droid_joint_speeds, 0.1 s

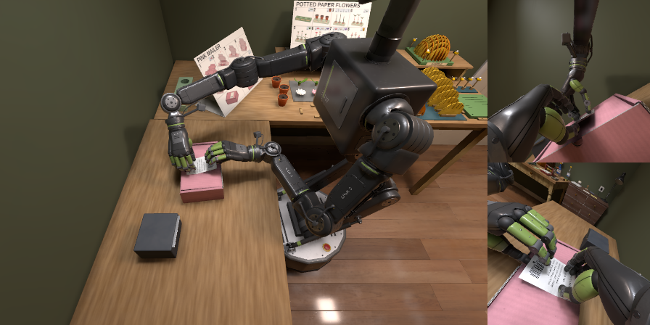R joints 76 5 -79 31 116 -75 -66, 575 -2 869, -20 7 -98, 6 100 6, 29, tips 16 25 125, 21 69 126, 4 69 125, -13 70 122, -27 72 109. L joints 24 15 -68 104 -64 -70 83, 503 -1 887, 84 1 -54, -54 0 -84, 29, tips 16 -22 123, 20 -66 126, 4 -66 125, -12 -67 122, -28 -68 109. Torso joints 405. Base. Camera 476 556 1533, -11 -63 -77, -99 14 2

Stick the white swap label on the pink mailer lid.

[0.00, 0.00, 0.00, 0.00, 0.00, 0.00, 0.00, 0.66, 0.000, 0.000, 0.000, 0.000, 0.000, 0.000, 0.000, 0.000, 0.000, 0.000, 0.000, 0.000, 0.000, 0.000, 0.000, 0.00, 0.00, 0.00, 0.00, 0.00, 0.00, 0.00, 0.69, -0.010, -0.006, 0.000, 0.000, 0.000, 0.000, 0.000, 0.000, 0.000, 0.000, 0.000, 0.000, 0.000, 0.000, 0.000, 0.000, 0.000, 0.000, 0.00]
